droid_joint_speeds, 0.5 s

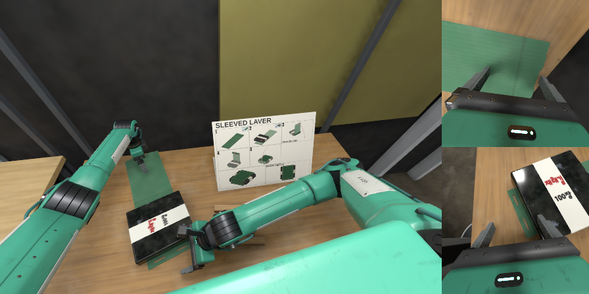R joints 48 32 -100 124 -151 47 13, 314 54 62, 8 64 -76, 100 -3 7, 94. L joints 57 5 -41 30 -143 82 116, 765 195 14, -3 0 -100, 98 21 -3, 110. Torso joints 747. Base. Camera 133 -21 736, 65 -17 -74, -26 -97 0

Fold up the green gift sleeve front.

[0.00, 0.00, 0.01, 0.00, 0.00, 0.01, 0.00, 0.14, -0.17, 0.17, -0.12, 0.49, 0.10, 0.14, 0.22, 0.00, 0.000, 0.000, 0.000, 0.000]
